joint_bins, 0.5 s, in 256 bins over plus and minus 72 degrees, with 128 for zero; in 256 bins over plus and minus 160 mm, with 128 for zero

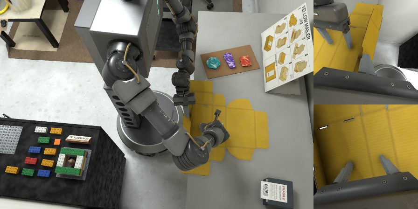R joints 62 37 -113 88 -34 -3 40, 436 -204 818, -3 38 -92, 100 8 0, 80. L joints 26 4 -87 94 -13 -53 22, 308 -172 863, 27 -58 -77, -96 -15 -23, 0. Torso joints 906. Base. Camera 330 -662 2101, -14 39 -91, 98 19 -7

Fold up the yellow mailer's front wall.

128 128 128 128 128 128 128 187 132 129 91 146 186 112 107 0 128 128 128 128
